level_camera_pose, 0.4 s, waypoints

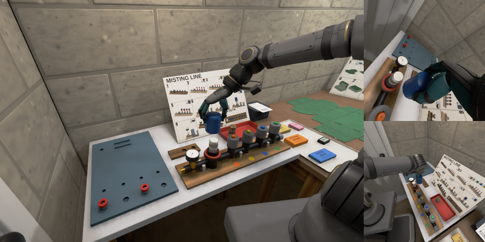R 103 283 503, 0 100 1, -100 0 -3, 46, tips 13 11 104, 20 70 105, 5 69 105. Camera 1283, -1 50 87, 100 3 0
R526571376500600501400500497046t500500500i500500500m500500500

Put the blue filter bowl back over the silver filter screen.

R525567365500600500414500450031t500521496i499489499m501489498
